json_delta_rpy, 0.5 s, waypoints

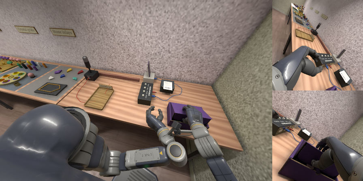R 514 -70 121, 52 16 -84, 81 24 54, 47, tips 15 16 124, 21 78 125, 4 78 125, -12 77 122, -27 74 110. L 427 91 168, 94 15 -29, 16 -99 2, 21, tips 15 -29 124, 24 -64 126, 6 -65 126, -10 -40 66, -21 -39 59. Base. Head 30 44. Camera 103 40 627, 62 36 -70, 50 -87 0

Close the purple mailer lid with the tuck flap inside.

{"right": {"position": {"x": -13.0, "y": -4.1, "z": -5.6}, "rotation": {"roll": -2.6, "pitch": 8.4, "yaw": -0.2}, "grip": 0.75, "thumb": {"thumb_x": 0.0, "thumb_y": -11.9, "thumb_z": 0.1}, "index": {"index_x": 0.0, "index_y": 13.3, "index_z": 0.0}, "middle": {"middle_x": 0.0, "middle_y": 12.3, "middle_z": -0.2}, "ring": {"ring_x": 0.0, "ring_y": 13.6, "ring_z": -0.5}, "little": {"little_x": 0.1, "little_y": 13.8, "little_z": 0.1}}, "left": {"position": {"x": 0.1, "y": 0.1, "z": -0.2}, "grip": 0.22, "thumb": {"thumb_x": 0.0, "thumb_y": -0.1, "thumb_z": 0.0}, "index": {"index_x": 0.0, "index_y": -0.7, "index_z": -0.3}, "middle": {"middle_x": 0.0, "middle_y": -0.2, "middle_z": 0.0}, "ring": {"ring_x": 0.0, "ring_y": 0.1, "ring_z": 0.0}, "little": {"little_x": 0.2, "little_y": -0.2, "little_z": 0.5}}, "base": {"forward": -0.1, "left": -0.1, "turn_left": 0.0}}
